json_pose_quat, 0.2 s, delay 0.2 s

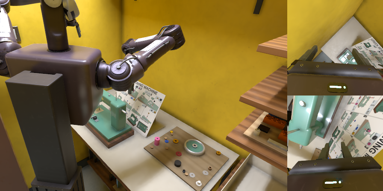R 446 -211 271, 0 0 -100, 99 -16 0, 36. L 601 214 553, 39 -1 -92, -1 -100 1, 110. Base. Camera -601 -372 822, 87 7 -48, 11 -99 6
{"right": {"position": [0.446, -0.211, 0.271], "rotation": [0.000, 0.760, 0.650, 0.000], "gripper": 0.036}, "left": {"position": [0.601, 0.214, 0.553], "rotation": [0.004, 0.980, -0.002, 0.198], "gripper": 0.110}, "base": [0.000, 0.000, 0.000]}

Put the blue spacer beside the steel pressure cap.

{"right": {"position": [0.400, -0.280, 0.223], "rotation": [-0.002, 0.650, 0.760, -0.003]}, "left": {"position": [0.601, 0.213, 0.554]}}
